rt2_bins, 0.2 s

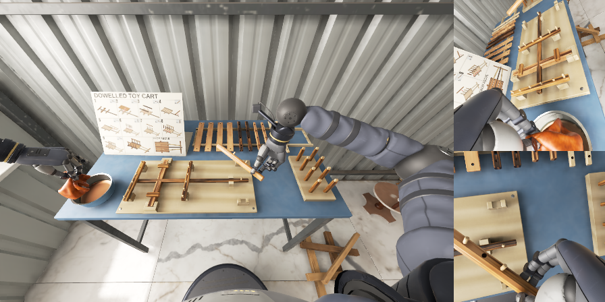R 423 -140 157, -42 60 -68, 44 -53 -73, 12, tips 15 33 124, 23 60 125, 6 59 125, -10 43 56, -22 41 51. L 484 485 138, 0 0 -100, -32 95 0, 0, tips 14 -39 125, 20 -51 126, 4 -49 126, -12 -46 122, -28 -88 110. Base. Camera 130 -9 580, 68 -8 -73, -11 -99 0

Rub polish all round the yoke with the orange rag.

0 129 144 139 152 136 142 255 128 128 128 128 128 128 128 128 128 128 128 128 128 128 128 128 128 128 128 128 128 255 128 128 128 128 128 128 128 128 128 128 128 128 128 128 128 128 128 128
